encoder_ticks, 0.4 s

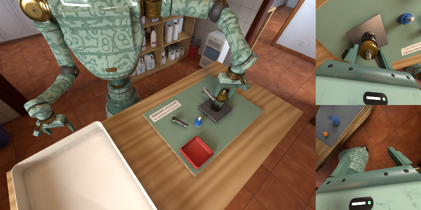R joints 5 -1 13 100 134 126 122, 362 -306 787, 0 0 -100, 0 -100 0, 110. L joints 77 83 -87 87 115 -90 20, 393 552 979, -1 -1 -100, -20 -98 1, 57. Torso joints 400. Base. Camera 828 131 1505, -62 12 -78, 17 99 3
2109,2033,2196,3189,3573,3482,3439,110,2922,2987,1057,3040,3361,1021,2273,57,400,0,0,2048

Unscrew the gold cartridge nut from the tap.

2109,2033,2196,3189,3573,3482,3439,110,2885,2984,1100,3041,3356,1010,1725,57,400,0,0,2048
